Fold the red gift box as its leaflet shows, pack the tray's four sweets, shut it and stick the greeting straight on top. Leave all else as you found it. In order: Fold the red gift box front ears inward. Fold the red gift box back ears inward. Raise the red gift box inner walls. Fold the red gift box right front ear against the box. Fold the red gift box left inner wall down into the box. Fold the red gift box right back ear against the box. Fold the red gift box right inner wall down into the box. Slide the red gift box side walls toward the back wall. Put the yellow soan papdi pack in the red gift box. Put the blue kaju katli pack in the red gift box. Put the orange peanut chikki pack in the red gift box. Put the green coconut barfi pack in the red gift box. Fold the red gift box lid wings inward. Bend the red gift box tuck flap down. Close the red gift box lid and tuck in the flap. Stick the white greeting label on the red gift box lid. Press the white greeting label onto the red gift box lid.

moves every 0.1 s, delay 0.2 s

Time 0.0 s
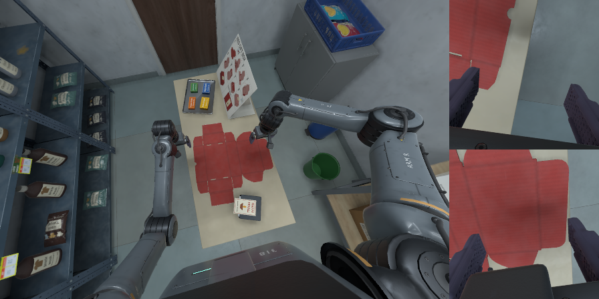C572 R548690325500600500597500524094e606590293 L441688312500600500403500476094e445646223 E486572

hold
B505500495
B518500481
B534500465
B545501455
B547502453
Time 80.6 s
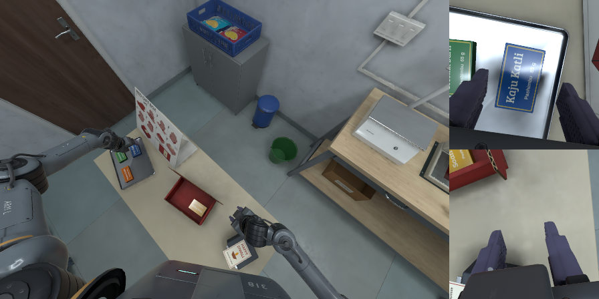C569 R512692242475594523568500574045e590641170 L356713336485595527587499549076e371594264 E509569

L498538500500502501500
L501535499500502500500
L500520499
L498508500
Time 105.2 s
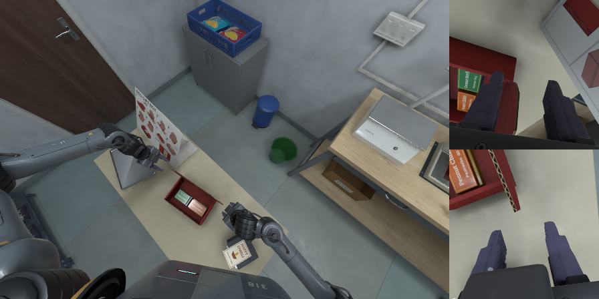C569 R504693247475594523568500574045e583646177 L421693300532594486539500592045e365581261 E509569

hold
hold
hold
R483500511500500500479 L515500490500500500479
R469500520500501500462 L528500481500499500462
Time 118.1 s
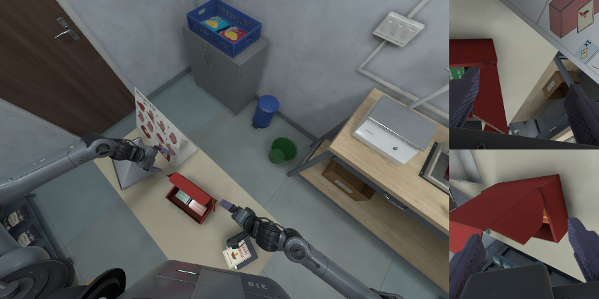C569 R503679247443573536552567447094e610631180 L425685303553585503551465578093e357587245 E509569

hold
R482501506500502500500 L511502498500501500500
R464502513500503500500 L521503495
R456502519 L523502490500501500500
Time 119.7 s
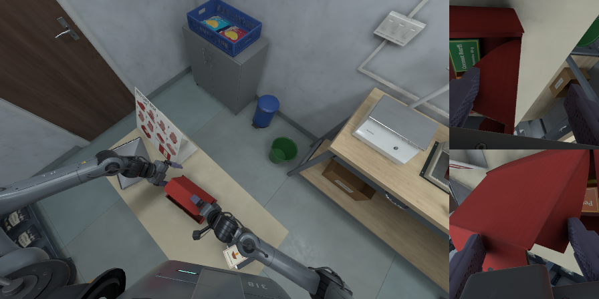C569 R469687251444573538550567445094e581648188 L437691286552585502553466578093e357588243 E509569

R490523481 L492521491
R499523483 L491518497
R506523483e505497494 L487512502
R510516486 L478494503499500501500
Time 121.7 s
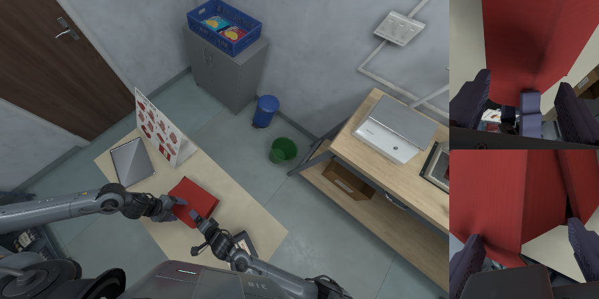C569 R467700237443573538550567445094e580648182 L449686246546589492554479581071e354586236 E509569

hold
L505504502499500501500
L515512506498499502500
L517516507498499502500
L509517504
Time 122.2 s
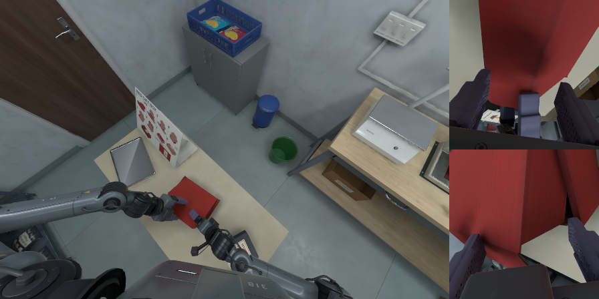C569 R467700237443573538550567445094e581648182 L451688247545589491554481582071e355587237 E509569

R507499507 L501513500499500500500e504507505
R519493519
R528494530499499500500 L501501501
R529502536497496499500e521495524
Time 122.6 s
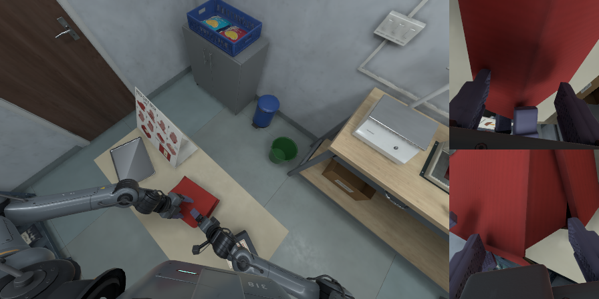C569 R469699239444573538550567445094e581647182 L454693248544589489554483582071e359595241 E509569

R527509538496493497500e515497532
R528511540494492496500e508498535 L500500501
R526512538493492496476e501499538
R522514538493491496500
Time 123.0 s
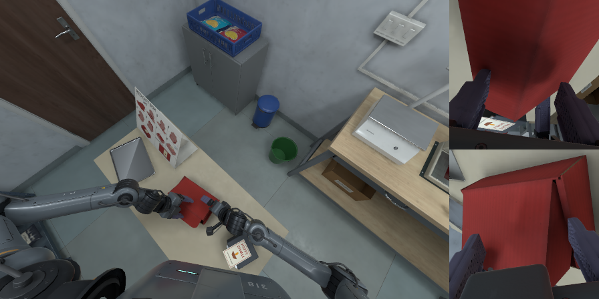C569 R482701255444577531556563446094e590645191 L454693248544589489554483582071e359595242 E509569

R509520536493491496500
R490526530493491496500
R474529522493491495500
R466528516493491495500
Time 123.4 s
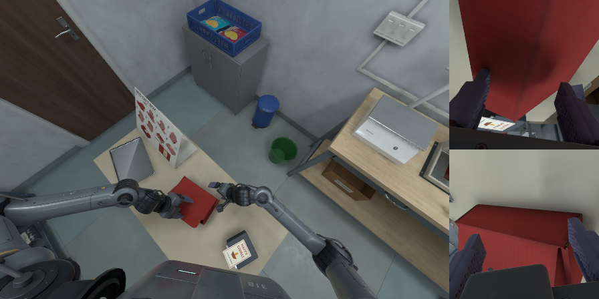C569 R488708271445582516566554447092e587646209 L454693248544589490554483582071e359595242 E509569

R465522510495493497500
R467515504498497498500
R477509500 L502506502
R490503500 L505517506
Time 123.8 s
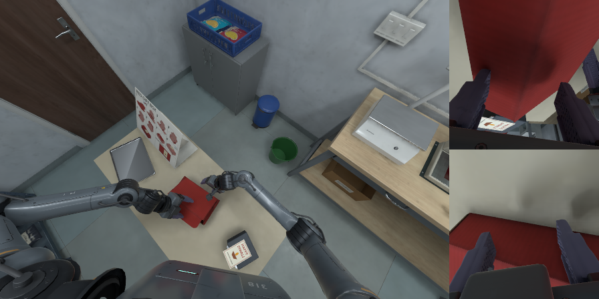C569 R474719278449586502574546451070e568646226 L454693248544589490554483582071e359595242 E509569

L508522510
L509518512
L507514510
L504512507
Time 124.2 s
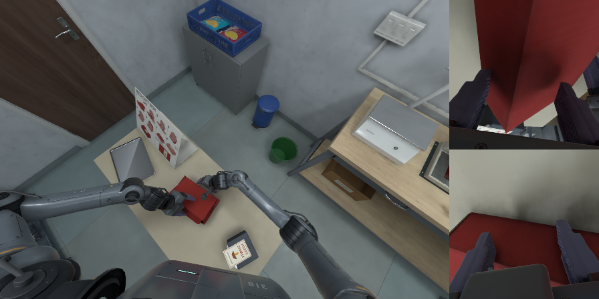C569 R470721278450586503575545451070e562646228 L456700251544589489554484582072e361600243 E509569

L501513503
L500516500
L498510497
L495499492
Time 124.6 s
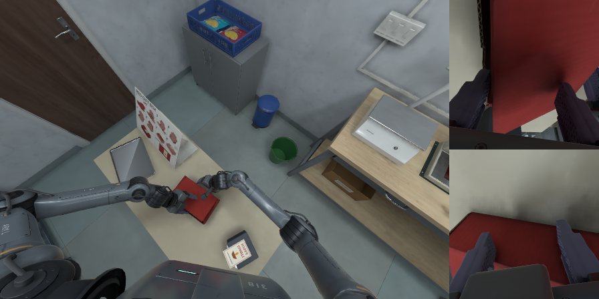C569 R470721278450586503575545451070e562646228 L457706252544589489554484582072e364604245 E509569

R505491500e507498502 L489492483
R514475503e517497502 L482488472
R524466502 L483497473
R529465496 L490515484
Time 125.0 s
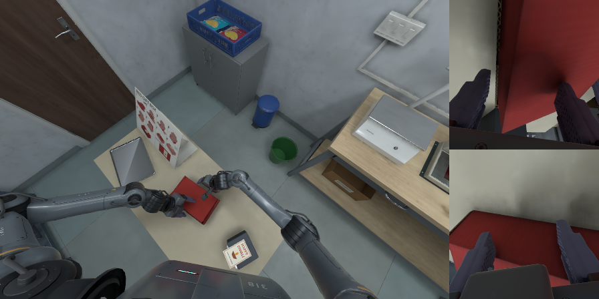C569 R471717278449586503575545451070e563646228 L454705247544589490554483582071e362602242 E509569

R530467488 L495525491
R531470483 L499525496
R531472479 L500518498
R531473477 L500509499
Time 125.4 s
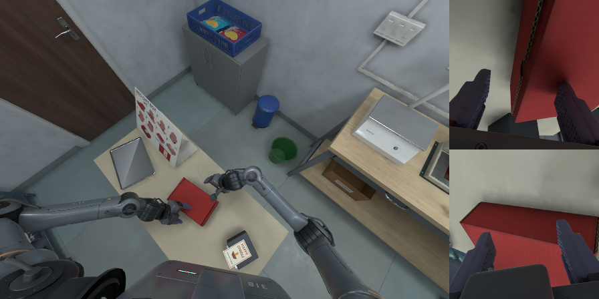C569 R484702275449586503575546451070e574645225 L449711241544589490554482582071e360600238 E509569

R531473478e535489494 L500491499
R531473478e545479504 L500469499
R523478483e538479506 L501464502
R510490492e518488503 L500481501
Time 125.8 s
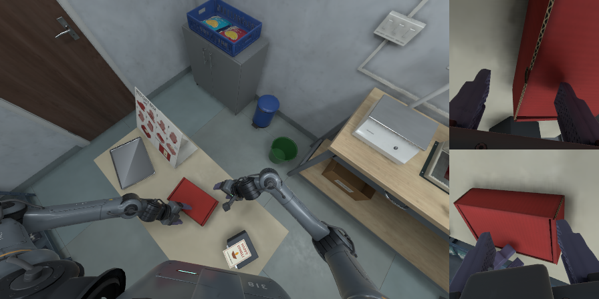C569 R497690266449586503575545451070e588643220 L449710240544589490554483582071e360602238 E509569

hold
hold
R500500500 L500500500
L505500495504500497464
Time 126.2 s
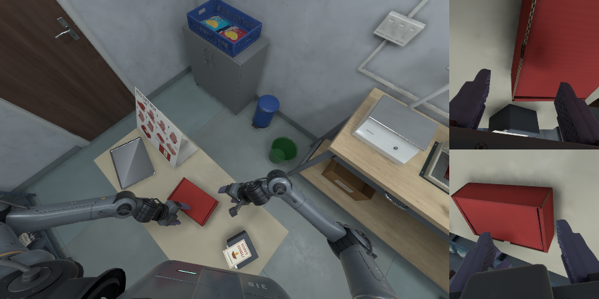C569 R501686262449586503575545451070e598637221 L449703240544589490554483582071e358596238 E509569

L515501484510500493500
L521502476514501490500
L522502475515501489500
L522501476516501488500
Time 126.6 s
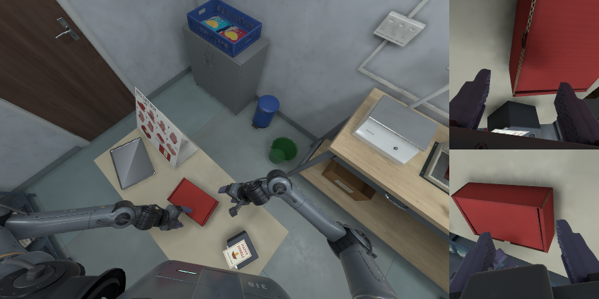C569 R501686262449586502575545451070e598637221 L454703236550587498553471580071e357597235 E509569

L521501475516501488500
L522501474516500489500e509526483
L522501475516500489500
L522500475516501489500
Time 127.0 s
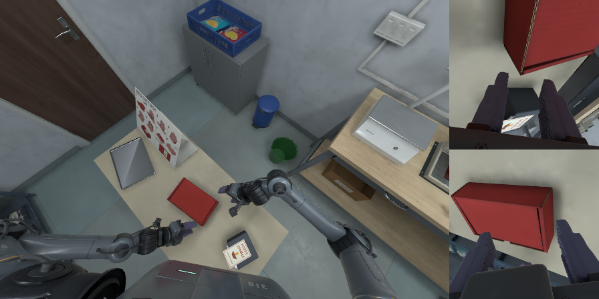C569 R501686262449586502575545451070e598637221 L463704225564575515547445569035e359604227 E509569

L521499474516501489500
L521499474515501489500
L521500474515501489500
L521500474515500488500
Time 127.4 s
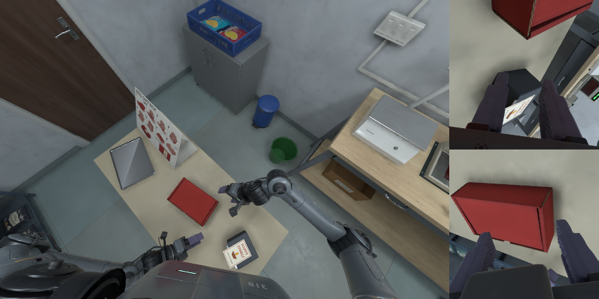C569 R501686262449586502575545451070e597637221 L473703214576558531537424553035e365616218 E509569

L521500474515500488500
L521500473515501489500
L521500473515501490500
L520501474515501489500
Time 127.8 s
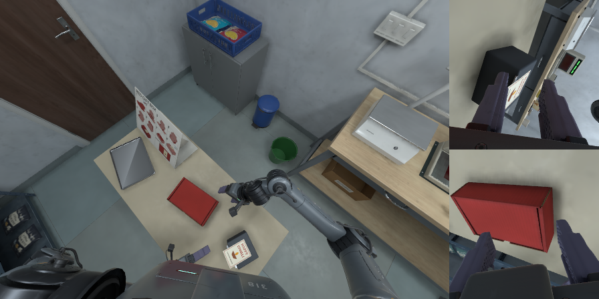C569 R501686262449586502575545451070e597637221 L482703202584535541522408533035e375628207 E509569

L520503474515501489500
L517510478514501490500
L513521484512501491500
L507522491508501494500
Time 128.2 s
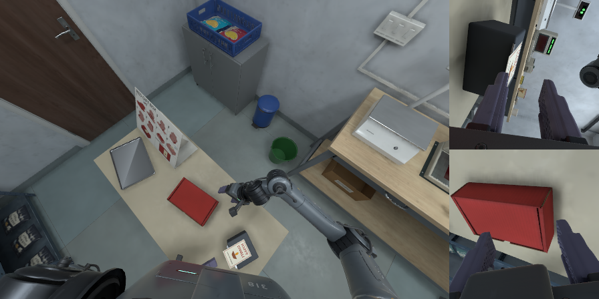C569 R501686262449586502575545451070e597637221 L491704191589511545507401510035e390637195 E509569

L502512495
hold
hold
hold
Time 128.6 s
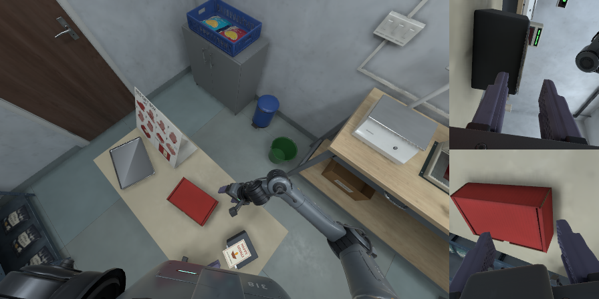C569 R502686262449586502575545451070e597637221 L494711187590500544499400500035e406642183 E509569

L512500506
L523501512
L529500515
L526500513
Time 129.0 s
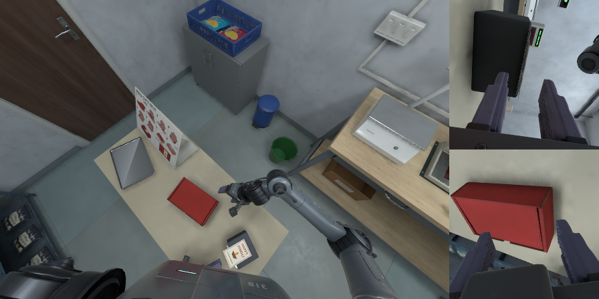C569 R501686262449586502575545451070e598637221 L497711189590500544500400501035e407642184 E509569

L515500507
hold
L500500500
L500500500501500500464
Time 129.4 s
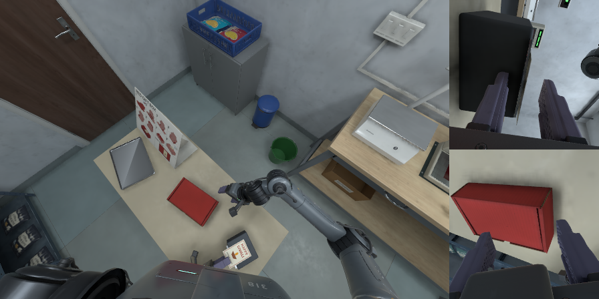C569 R502686262449586503575545451070e597637221 L506711193590500544500400501035e410645188 E509569

hold
hold
hold
hold
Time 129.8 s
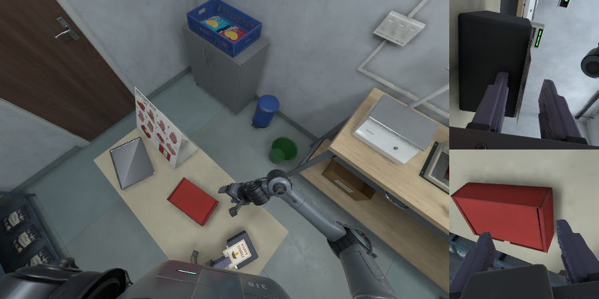C569 R501686262449586503575545451070e597637221 L506711193590500544500400500035e411645188 E509569

hold
hold
hold
L498499499
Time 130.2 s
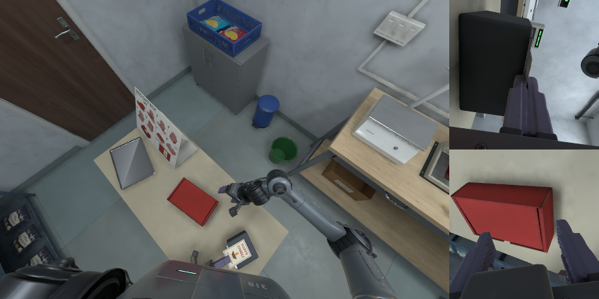C569 R501686262449586503575545451070e597637221 L506711193590500544500400500000e411645188 E509569

L490495495
L478490492
L465486495
L462485506499498500500
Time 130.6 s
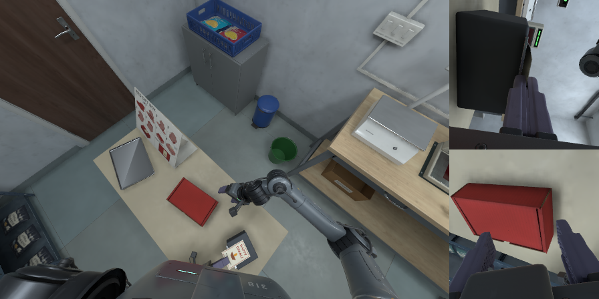C569 R502686262449586503575545451070e597637221 L503710192590500544500400500000e409644188 E509569

L464489522499494500500
L466493534500489500500
L468495540500487501500
L468496541499487501500
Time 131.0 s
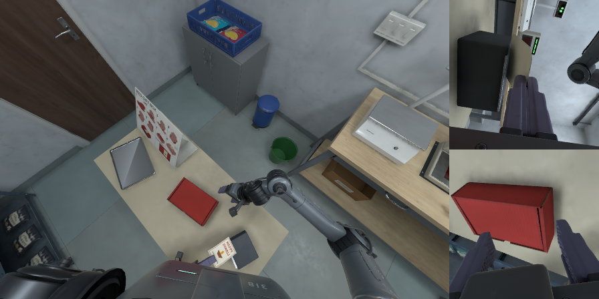C569 R501686262449586503575545451070e598637221 L487704198587501550501400501000e395639190 E509569

L467497542499487501500
L468497541499487501500
L469497541499487501500e489490496
L468496541499487501500e489491496
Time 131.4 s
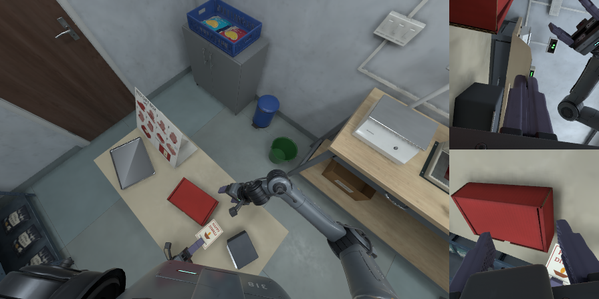C569 R501686262449586503575545451070e598637221 L473703216575503566502400502000e388635191 E509569

L468497541499486501500
L471498542500487501500
L484501543500491500500e497498502
L497504541500495500500
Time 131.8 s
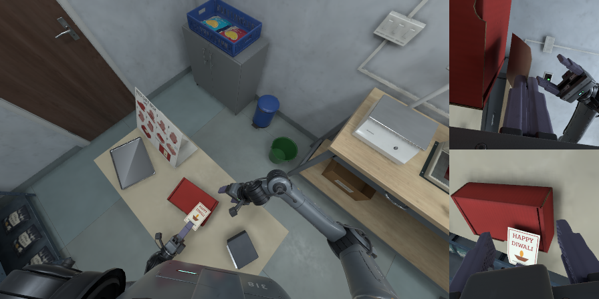C569 R501686262449586502575545451070e598637221 L459701234561505579503400504000e383631190 E509569

L503503525
L502502509
hold
L499500499
